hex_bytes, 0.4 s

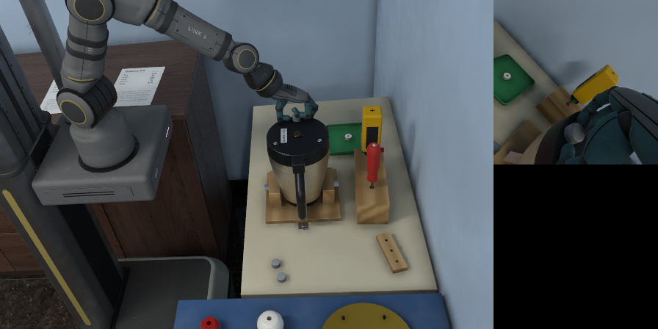R 22 752 961, 0 100 0, 100 0 -5, 17, tips 13 19 90, 14 60 90, 6 37 62. Base. Camera 952, -9 67 74, 99 13 0

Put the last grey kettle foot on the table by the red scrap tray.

800800800800800800E3D7FF82B8098057BC7FE800800800800800800
